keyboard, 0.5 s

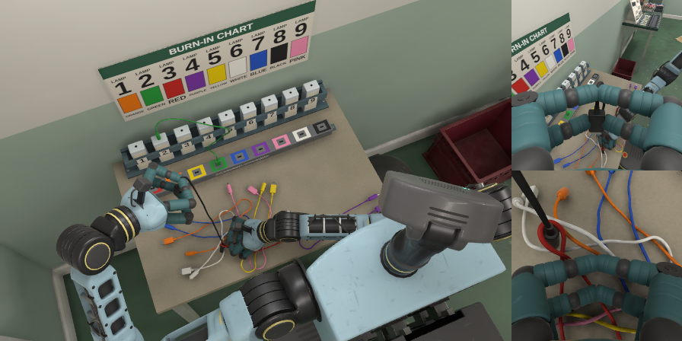R -90 1313 373, -73 68 5, 6 0 100, 0, tips 19 -4 108, 19 5 108, -19 4 108, -19 -5 107. L -141 797 339, 61 39 69, 74 2 -67, 0, tips 19 6 106, 19 -4 107, -19 -13 108, -19 13 108. Base. Camera 2125, -1 91 41, 100 1 0

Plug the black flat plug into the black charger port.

L> d1 r5
